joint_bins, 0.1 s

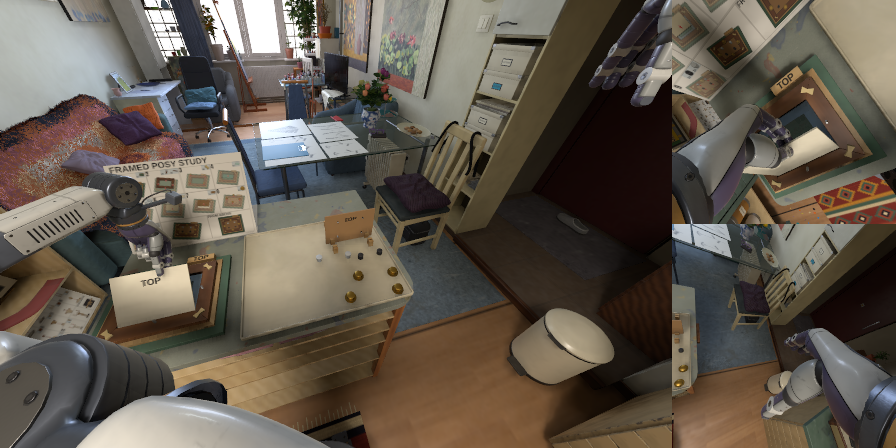R joints 125 30 -81 74 -93 97 -137, 591 -161 543, 0 0 -100, 100 0 0, 96, tips 15 -12 123, 21 106 124, 4 106 125, -13 107 122, -28 104 102. L joints 97 108 -102 98 86 -90 32, 263 599 124, -51 -39 -77, -55 -54 64, 0, tips 14 -40 125, 23 -54 125, 7 -55 126, -10 -43 56, -22 -42 51. Torso joints 720. Base. Head 25 41. Camera 126 35 600, 68 32 -66, 42 -91 0

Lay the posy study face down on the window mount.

128 128 128 128 128 128 128 255 128 128 128 128 128 128 128 128 128 128 128 128 128 128 128 128 128 128 128 128 128 128 22 128 131 128 128 125 128 128 125 128 128 128 129 128 128 128 128 128 128 128 128 128
